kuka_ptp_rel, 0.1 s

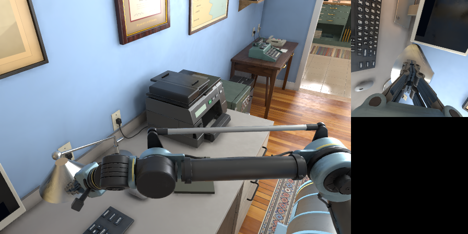R joints 57 28 90 -34 47 135, 681 -847 347, 2 -79 -61, 2 -61 79, 0. Camera 1002 -269 961, -72 -45 -53, -52 85 -1

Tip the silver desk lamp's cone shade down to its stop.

; hold
